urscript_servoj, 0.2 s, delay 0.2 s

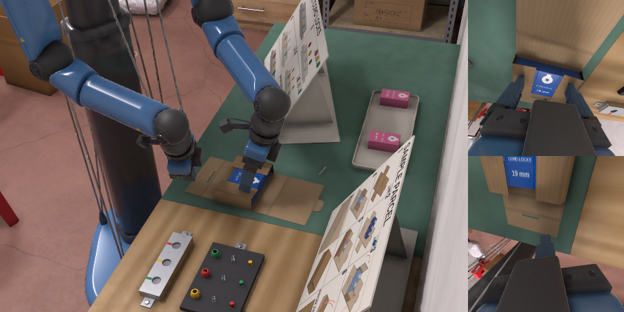R joints -28 3 79 19 -90 -23, 338 4 47, -27 22 -94, 72 -60 -35, 0. L joints -8 7 74 10 -92 45, 422 129 48, -20 -15 -97, 61 -79 0, 84. Torso joints 837. Base. Camera 1336 -427 1012, -67 37 -65, 53 84 -6
servoj([-0.4922, 0.0454, 1.3742, 0.3271, -1.5626, -0.4061]) # right
rq_move(255) # right
servoj([-0.1329, 0.1296, 1.2927, 0.1808, -1.6088, 0.7774]) # left
rq_move(27) # left
set_torso([0.837])
set_base([0.000, 0.000, 0.0000])

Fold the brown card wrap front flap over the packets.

servoj([-0.7383, -0.0309, 1.4018, 0.0108, -1.4678, -0.3714]) # right
rq_move(254) # right
servoj([-0.1318, 0.1319, 1.2750, 0.1826, -1.5967, 0.7689]) # left
set_base([0.000, 0.000, -0.0002])
